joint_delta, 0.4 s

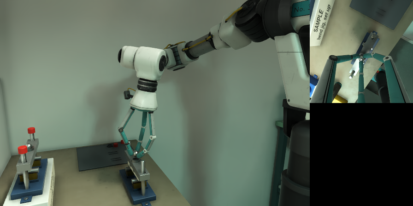R joints 32 70 -42 125 -118 87 49, 393 -290 111, 17 -4 -98, -98 4 -17, 16, tips 0 -13 199, 12 7 199, -14 7 199. Torso joints 439. Base. Camera 582 363 416, -36 -91 -21, -93 36 0

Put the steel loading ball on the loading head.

R498500499499495496500485t500506498i491495497m508495497 B500500500
